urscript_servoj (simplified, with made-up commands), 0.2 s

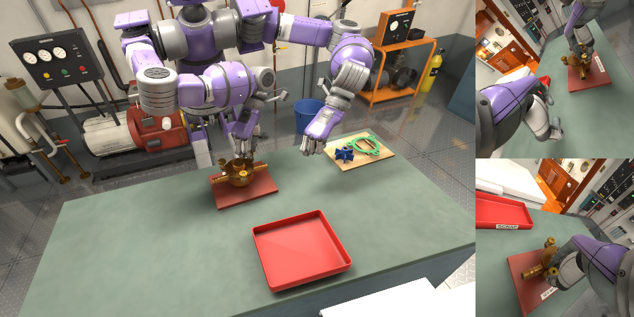R joints 112 -2 -103 105 -110 114 -20, 385 52 114, 0 0 -100, 61 -79 0, 15, tips 17 31 124, 24 60 125, 6 62 125, -10 43 56. L joints 83 67 -64 106 98 -57 -36, 472 224 122, 0 0 -100, -42 91 0, 16, tips 17 -25 106, 17 -68 107, 6 -44 75, -10 -40 66. Torso joints 433. Base. Camera 952 -94 607, -74 14 -66, 28 95 -12
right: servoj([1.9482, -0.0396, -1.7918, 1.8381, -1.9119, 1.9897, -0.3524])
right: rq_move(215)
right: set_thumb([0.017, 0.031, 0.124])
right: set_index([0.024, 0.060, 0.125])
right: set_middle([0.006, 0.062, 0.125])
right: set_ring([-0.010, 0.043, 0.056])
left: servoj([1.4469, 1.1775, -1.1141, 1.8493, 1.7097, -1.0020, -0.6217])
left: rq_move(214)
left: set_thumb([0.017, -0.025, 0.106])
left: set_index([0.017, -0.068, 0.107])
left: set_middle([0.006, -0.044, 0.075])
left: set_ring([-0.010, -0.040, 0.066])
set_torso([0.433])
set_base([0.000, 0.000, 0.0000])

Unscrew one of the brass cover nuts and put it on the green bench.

right: servoj([2.0149, 0.0658, -1.8644, 2.0593, -2.1299, 1.8072, -0.7030])
right: rq_move(253)
right: set_thumb([0.015, 0.051, 0.117])
right: set_index([0.022, 0.050, 0.122])
right: set_middle([0.005, 0.054, 0.121])
left: servoj([1.4472, 1.1769, -1.1146, 1.8498, 1.7080, -1.0021, -0.6202])
left: rq_move(213)
left: set_index([0.017, -0.068, 0.108])
left: set_ring([-0.010, -0.040, 0.067])
set_base([0.000, 0.000, -0.0002])
